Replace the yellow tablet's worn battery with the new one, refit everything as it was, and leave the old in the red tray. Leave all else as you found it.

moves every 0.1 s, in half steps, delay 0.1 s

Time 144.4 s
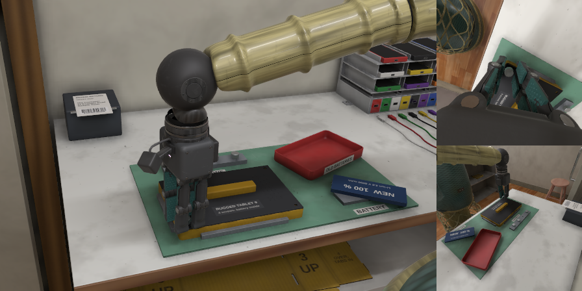C528 R495617405500600500468500595024e608527426

R500500500498608499500e488450467
R500498500498608499500e486450464
R500498500500608500500e486448460
R500500500501610498500e481444456
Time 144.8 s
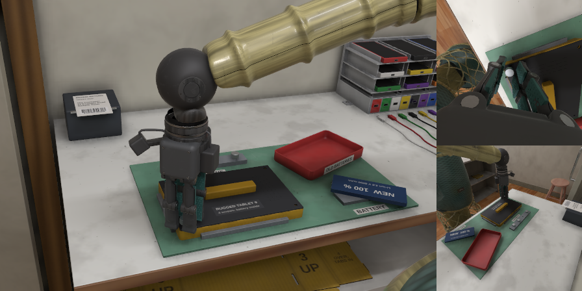C528 R495617406500600500549500587024e606516418

R500500500501610498500e477444453
R500498500500608500500
R500498500500608500500e476444444
R500498500500608500500
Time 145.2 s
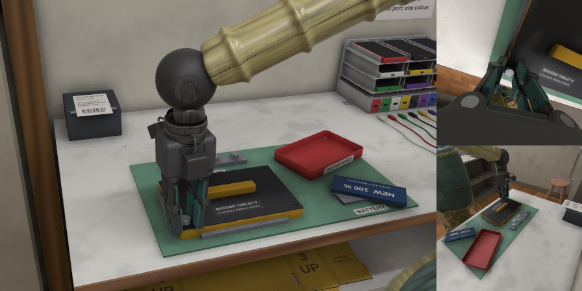C528 R495617405500600500598500522024e600503406

R500500500500608500500e467446434
R501500498501608498500e463450433
R500500500501608498500
R499500502500588500483e465462438
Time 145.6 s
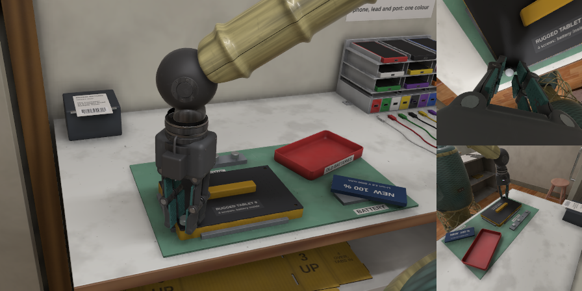C528 R495617405500600500582500442024e592491390

R498498499502544501500
R502500501500490500500
R500500500500436500500e530528550
R500500500500402500500
